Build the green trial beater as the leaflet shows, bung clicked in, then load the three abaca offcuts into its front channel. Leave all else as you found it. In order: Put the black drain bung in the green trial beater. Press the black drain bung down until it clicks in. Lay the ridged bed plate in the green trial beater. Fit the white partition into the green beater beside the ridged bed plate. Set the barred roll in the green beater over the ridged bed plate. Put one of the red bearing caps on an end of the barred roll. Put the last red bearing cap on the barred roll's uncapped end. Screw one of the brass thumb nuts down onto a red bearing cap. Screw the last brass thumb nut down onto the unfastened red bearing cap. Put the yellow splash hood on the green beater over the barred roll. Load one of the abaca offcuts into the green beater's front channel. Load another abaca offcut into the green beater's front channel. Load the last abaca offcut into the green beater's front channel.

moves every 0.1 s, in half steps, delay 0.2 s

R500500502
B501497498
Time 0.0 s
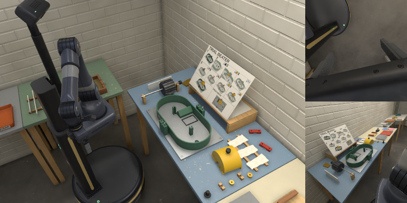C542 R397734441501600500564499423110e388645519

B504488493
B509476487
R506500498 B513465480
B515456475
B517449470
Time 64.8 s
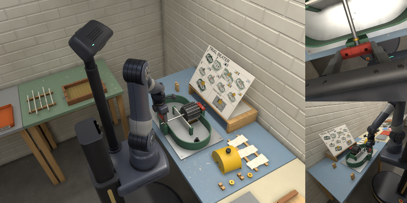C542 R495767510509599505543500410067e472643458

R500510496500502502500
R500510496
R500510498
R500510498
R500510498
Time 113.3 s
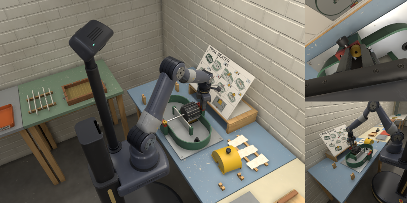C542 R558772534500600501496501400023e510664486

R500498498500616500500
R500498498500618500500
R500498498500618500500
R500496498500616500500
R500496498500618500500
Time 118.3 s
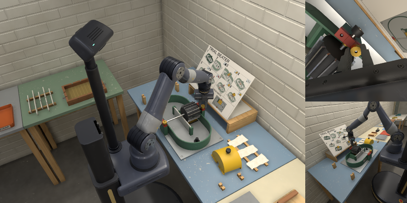C542 R558772534500600500596500473023e509663486

R500498498502620500500
R500498498502620500500
R500498498502618500500
R500498498502618500500
R500498498502620500500
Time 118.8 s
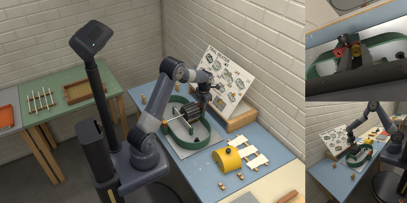C542 R558772534500600500519500402023e509663486

R500498498502618500500
R500498498502618500500
R500498498502618500500
R500498498502616500500
R500498498502618500500
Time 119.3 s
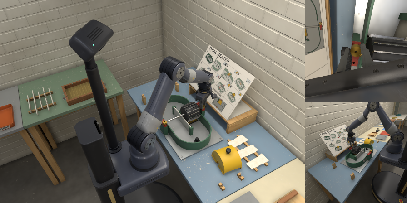C542 R558772534500600500420500440023e510664486

R500498498500620500500
R500498498500618500500
R500498498500602500510
R500498498500520500508
R500498498500436500500
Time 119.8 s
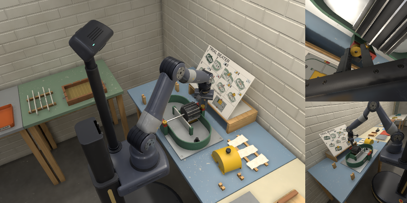C542 R558772534500600501409499542024e510664486

R498498496500396498500
R498498496500388498500
R498498498500390500500
R500500498500388500500
R500500498500390500500
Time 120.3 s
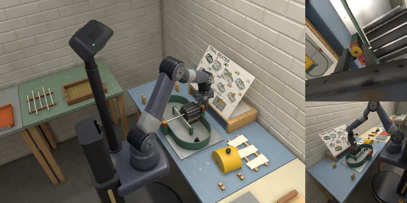C542 R558772534500600501409501459031e509663486

R500498498500388500500
R498498498500388500500
R498498498500390500500
R500498498500388500500
R500498498500388500500
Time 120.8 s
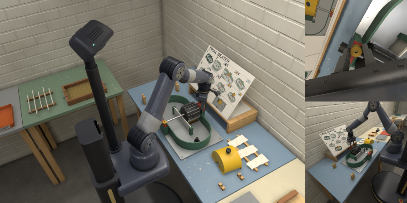C542 R558772534500600501490501401031e509663486

R500498498500388500500
R498498498500388500500
R500500498500390498500
R500500498500388498500
R498498498500388500500
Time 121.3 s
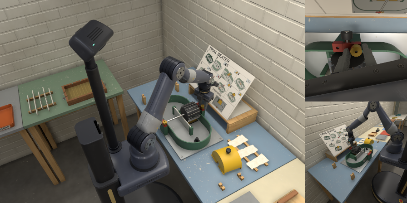C542 R558772534500600501582500442031e509663486

R498498498500388500500
R500498498500390500500
R500498496500390500500
R500498496500388500500
R500498498500396498500
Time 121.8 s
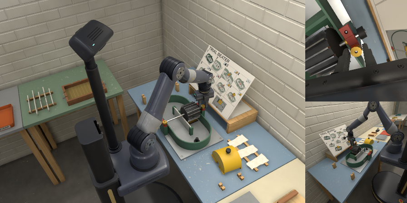C542 R558772534500600501590500543031e509663486

R500498498500436498500
R498498498500478500500
hold
hold
R500500498500542500469
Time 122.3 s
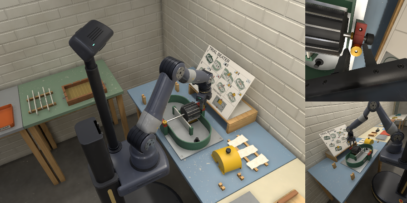C542 R558772534500600501559499581031e509663486

R500500498500586500500
R500498498500602500500
R500498498502602500500
R500498498502602500500
R500498498500602500500
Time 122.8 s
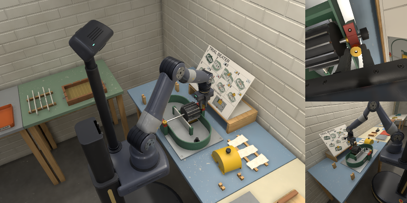C542 R558772534500600501597500524025e509663486

R500498498500602500500
R500498498500602500500
R500498498500602500500
R500498498500602500500
R500498498500602500500
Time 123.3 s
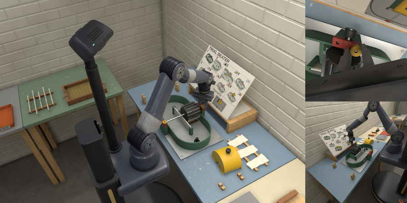C542 R558772534500600501575500434025e509663486

R500498498500602500500
R500498498502602500500
R500498498502602500500
R500498498502604500500
R500498498502604500500
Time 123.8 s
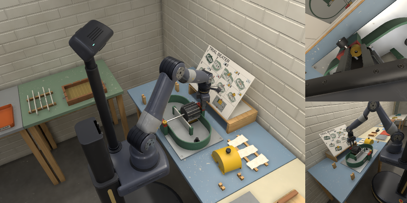C542 R558772534500600501489501401025e509663486

R500498498500500500500
hold
hold
hold
hold
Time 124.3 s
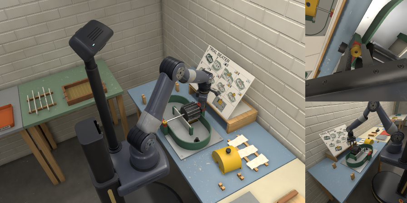C542 R558772534500600501469501405024e509663486

R500498498500500500510
R500498498500500500508
hold
R498484496
R500458494
R506452464500492500500
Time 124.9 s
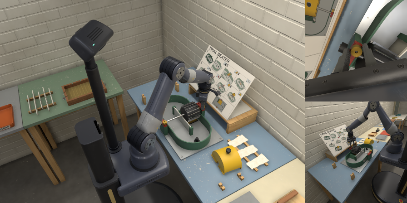C542 R558772534500600501469501405032e509663486

R517466417500482500520
R525482384500476500500
R527492378500476500500
R526496376498474500500
R526496376498474500500
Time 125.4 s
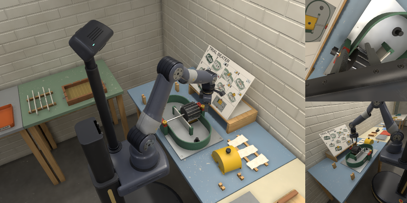C542 R562764516500600501483501402051e507656473

R526496374498474500500
R526496376498476500500
R528498374498474500500
R526498376500474500500
R527498380500472500500
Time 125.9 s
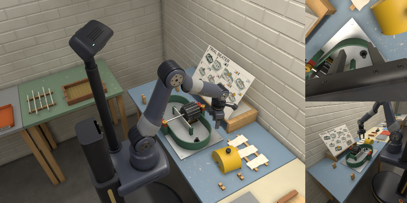C542 R570763482500600500507500400052e507652458

R525500386498472500500
R520504409498478500500
R514510437
R508510465
hold
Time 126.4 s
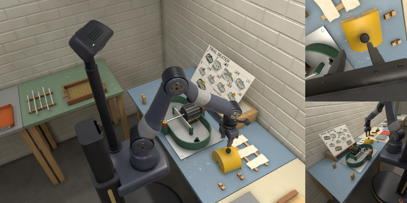C542 R577763453500600501529501404052e511653448

hold
hold
hold
hold
R498500502
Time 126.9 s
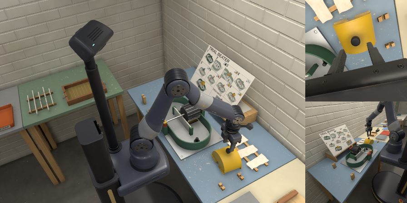C542 R577764450500600500529500404052e511654447

hold
hold
R500502500
R504516500500498500500
R510530499500496498500
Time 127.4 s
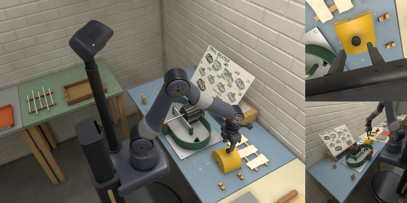C542 R577765451500600500529500404052e512654448

R508540500
R502544500
R498540500
R498530498500500500460
R500514498500500500460
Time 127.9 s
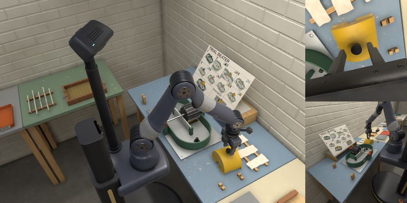C542 R579775451501600500531500405052e518658448

R500504500500500500460
R500498500500500500463
hold
hold
R498494500
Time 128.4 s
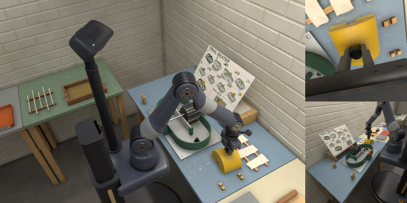C542 R579777451500600500531500405025e520659448

R498476500
R498454500
R494428506
R489410519
R477402544500498500500
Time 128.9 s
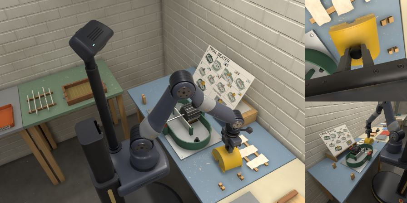C542 R579768451500600500531500405025e514655448

R466404566500496500500
R455418585500496500500
R450434597502494500500
R446446606502494500500
R443454610500494502500
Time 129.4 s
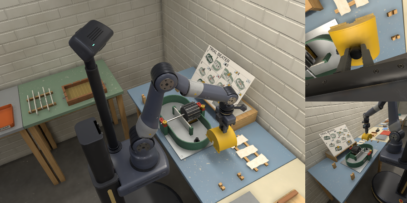C542 R569745470501600500534500406025e496647453

R443466610500494502500
R443474612502494500500
R441484616502494500500
R441494616
R441506614500494502500
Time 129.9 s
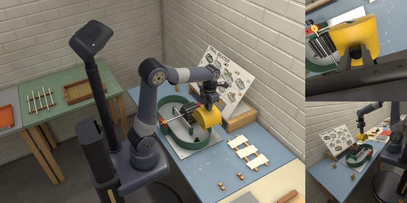C542 R553736501501600500539500408025e487645458

R443518612502494500500
R450542597502496500500
R461558579502496502500
R477560546
R489552517
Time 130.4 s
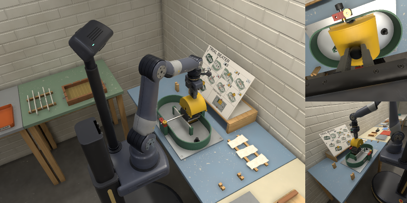C542 R539744528500600500543500410025e489649471

R498530500
R500510498
hold
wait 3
R500498496
hold
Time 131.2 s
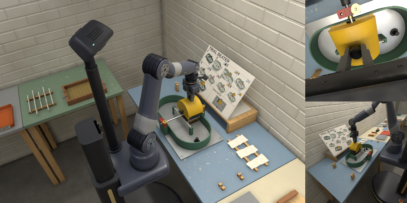C542 R537751531500600500543501410025e491650474

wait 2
R500502498
R500506498500500498500
R502508498
R502508500
R502510500
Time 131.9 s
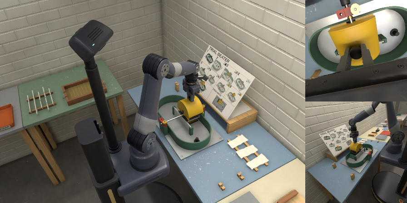C542 R538752530500600500543500410025e492650474

R500510498
R498508496
R500508498
R500510498
R500510498
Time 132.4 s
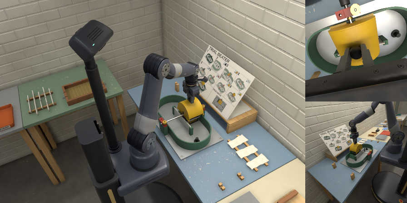C542 R538755531500600500543500410025e493651476

R500510498
R500510498
R498508498
R500498498
hold
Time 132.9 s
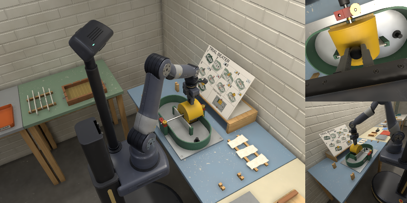C542 R538758531501600500543500410025e493652477

hold
hold
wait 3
R498498498498498500500
R496500498
R496502498
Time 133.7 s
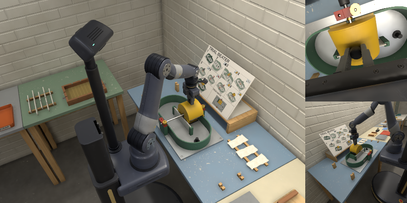C542 R538758531500600500543500410025e493652477

R498502494
R502500496
hold
R502500500
R500500502
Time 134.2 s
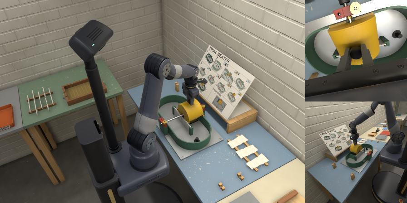C542 R538758530500600500544500410025e493652477

R498502500
R498506496
R500508496
R500510498
R502512498
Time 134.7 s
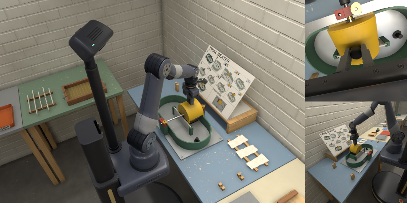C542 R537759531500600500544500410025e494652477

hold
R504498500
hold
hold
hold
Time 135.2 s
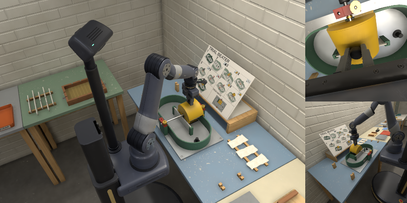C542 R537759531500600499544499410025e494652477

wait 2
R502492498
R502482498
R500476498
R500476498
R500478498
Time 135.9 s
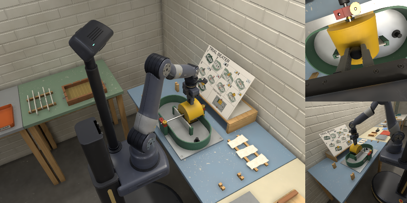C542 R538757531500600499544499410025e493651476

R500480498
R502486500502500500500
R504492500
hold
hold
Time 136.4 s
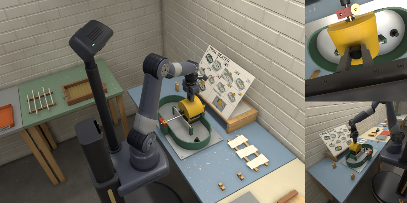C542 R538752531500600500544500410025e492651475

hold
R500498498500502502500
R498500498496502506500
R498504496496500506500
R500506498498500504500
R500508498
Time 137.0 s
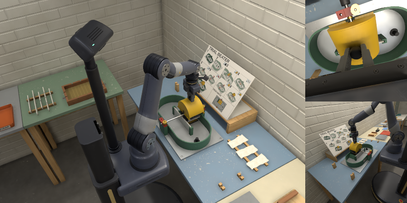C542 R538752531497600498543500410025e493651476

R500508498
R498510496
R498510496
R500508498
R500508498
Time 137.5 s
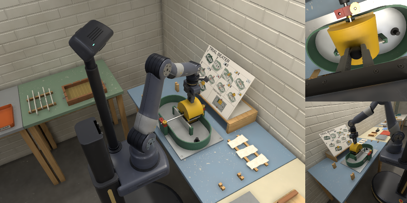C542 R538755531496600498543500410025e494652477

R500508498
R500508498
R500508498
R500508498
R500508498
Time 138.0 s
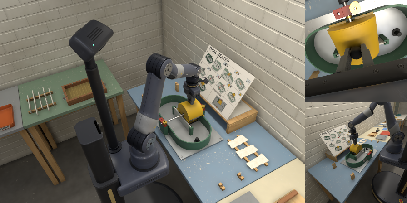C542 R538758531496600498543500410025e495653478

R498508498
R498506498
R500498498
hold
hold
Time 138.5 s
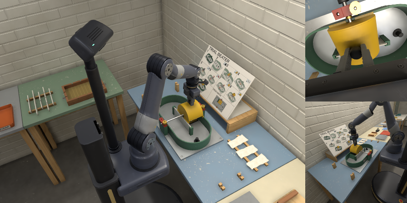C542 R538760531496600498543500410025e496653479

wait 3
R498498498500500500510
hold
hold
R500500496
R500496496
R502476498
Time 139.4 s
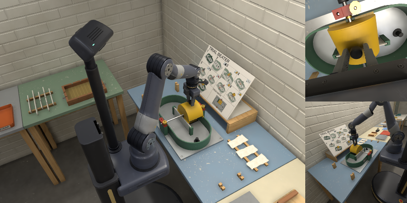C542 R538760531496600498543500410035e496653479

R506454498
R531448476
R561456452500498498534
R584482435
R592510428502498500500
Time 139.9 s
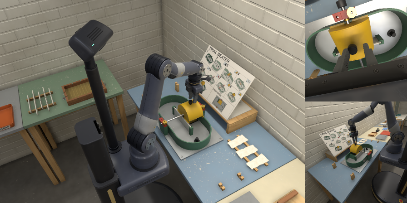C542 R545750526497600498544500410038e495651474

R594530426502498500500
R592538428500498498500
R590544428500498496500
R588548430502498496500
R590552428
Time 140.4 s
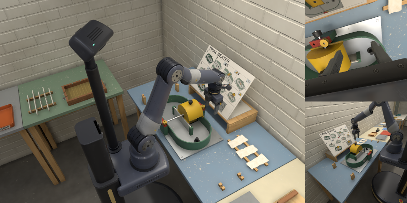C542 R570757507497600499545500411069e509656470

R588552432500498498500
R582554437500496496500
R576554439502496496500
R565556448
R552556459
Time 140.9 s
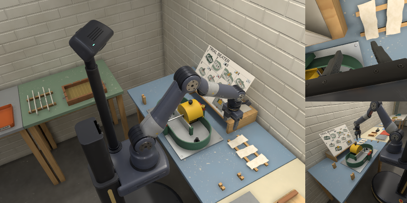C542 R594772489499600500548500412069e527668466

R532552474
R513544487
R504526496
hold
hold
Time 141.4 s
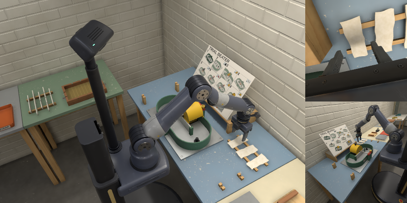C542 R602785482499600500548500412069e536677464

hold
hold
R498498500
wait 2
R500514500
R504534502
R504546500
R500548498
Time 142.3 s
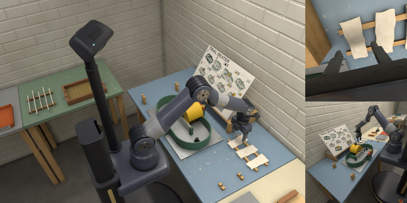C542 R602787483500600500548500412069e538679465

R498540498
R498530500500500498495
R498516500
R498504498500500500495
hold
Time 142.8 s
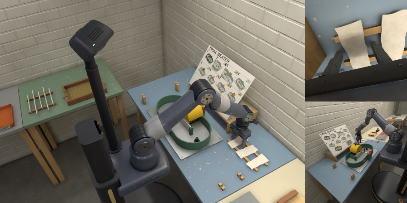C542 R603798483500600500548500412064e542684466

R500498498500500500495
hold
R498498500500500500495
hold
R498498498500500500495
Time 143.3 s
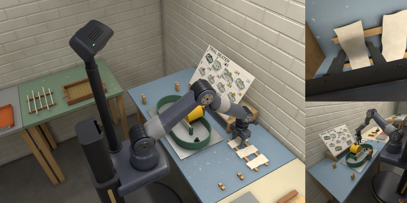C542 R603799483500600500548500412052e542684466

R498498498
R498496498500500500495
R498476500
R496454500
R488430499
